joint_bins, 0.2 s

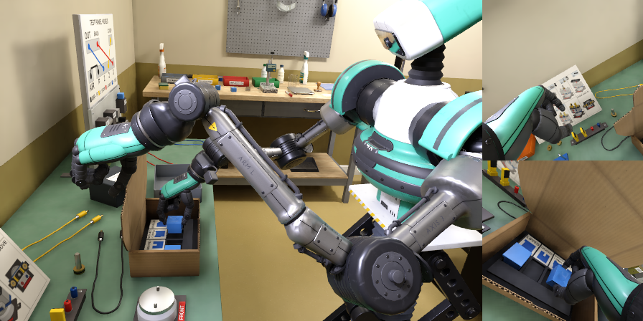R joints 35 28 -39 102 17 -81 42, 541 -132 57, 1 -1 -100, 100 -3 1, 19, tips 15 25 124, 14 72 125, 6 45 63, -10 43 56, -22 42 51. L joints 60 24 -25 90 36 -79 25, 649 157 307, 24 -21 -95, -96 6 -26, 17, tips 15 -25 124, 15 -69 125, 6 -44 74, -10 -40 66, -21 -39 60. Torso joints 314. Base. Camera 519 680 570, -16 -91 -38, -99 15 6

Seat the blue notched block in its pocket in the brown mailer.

127 128 127 129 127 128 129 10 128 128 128 128 128 128 128 128 128 128 128 128 128 128 128 128 128 128 128 128 128 128 44 128 128 128 128 128 128 128 128 128 128 128 128 128 128 128 128 128 128 128
